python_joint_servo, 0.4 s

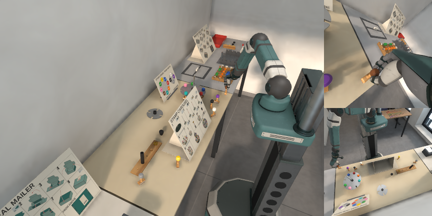R joints 72 66 87 -10 0, 270 -600 100, 0 0 -100, 31 -95 0, 20, tips 15 28 124, 24 64 125, 6 62 125. Torso joints 796. Base. Camera 366 1128 1139, 20 -77 -61, -97 -26 1
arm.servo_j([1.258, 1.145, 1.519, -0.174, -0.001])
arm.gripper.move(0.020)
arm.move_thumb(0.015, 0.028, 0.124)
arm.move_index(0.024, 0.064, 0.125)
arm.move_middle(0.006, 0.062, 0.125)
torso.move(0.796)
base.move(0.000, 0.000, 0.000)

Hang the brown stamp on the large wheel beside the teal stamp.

arm.servo_j([1.211, 0.954, 1.625, -0.083, -0.002])
arm.gripper.move(0.006)
arm.move_thumb(0.015, 0.037, 0.122)
arm.move_index(0.023, 0.060, 0.124)
arm.move_middle(0.006, 0.059, 0.124)
